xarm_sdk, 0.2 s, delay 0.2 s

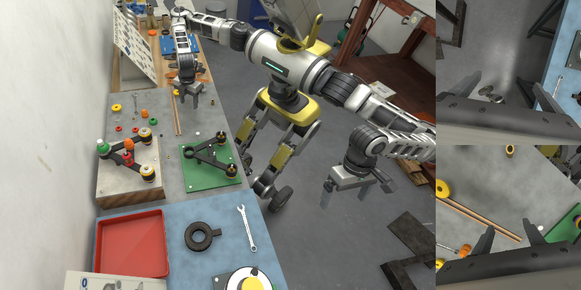R 298 -270 96, 0 1 -100, -28 96 1, 60. L 303 434 208, 13 22 -97, 87 -50 0, 110. Base. Camera 793 411 836, -45 -44 -78, -73 68 3
right.set_servo_cartesian([298.0, -270.4, 95.8, 179.6, 0.3, -164.0])
right.set_gripper_position(464)
left.set_servo_cartesian([302.8, 434.0, 207.8, -180.0, -14.8, 60.0])
left.set_gripper_position(850)
base.move(0.0, 0.0, 0.0)

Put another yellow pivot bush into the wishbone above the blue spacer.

right.set_servo_cartesian([263.9, -366.7, 89.7, 180.0, 0.2, -181.0])
left.set_servo_cartesian([302.8, 434.0, 208.0, -180.0, -14.8, 60.0])
base.move(-0.2, 0.0, 0.0)
